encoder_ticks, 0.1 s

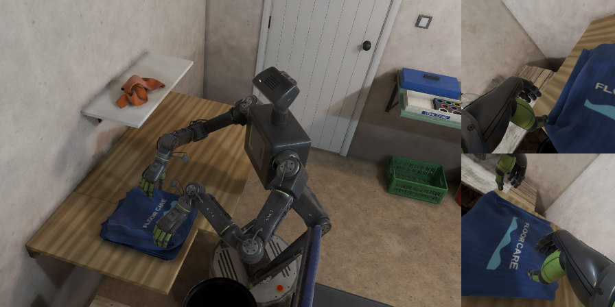R joints 47 25 -44 103 46 -75 10, 521 -48 116, 6 6 -100, 74 67 9, 44, tips 15 17 125, 21 77 126, 4 77 125, -13 77 121, -28 78 110. L joints 56 40 -62 114 20 -101 81, 525 207 123, 15 9 -98, -88 -45 -17, 44, tips 15 -17 125, 21 -77 125, 4 -76 126, -13 -77 122, -28 -79 109. Torso joints 412. Base. Camera 628 1110 1327, -27 -71 -65, -95 29 7
2583,2337,1546,3219,2576,1191,2157,44,15,17,125,21,77,126,4,77,125,-13,77,121,-28,78,110,2682,2498,1347,3344,2270,894,2964,44,15,-17,125,21,-77,125,4,-76,126,-13,-77,122,-28,-79,109,412,0,0,2048

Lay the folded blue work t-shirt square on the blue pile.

2577,2340,1545,3230,2573,1190,2163,44,15,17,125,22,77,126,4,77,125,-13,77,121,-28,78,110,2685,2486,1345,3331,2266,890,2966,44,15,-17,125,21,-77,125,4,-77,125,-13,-77,122,-28,-79,109,412,0,0,2048
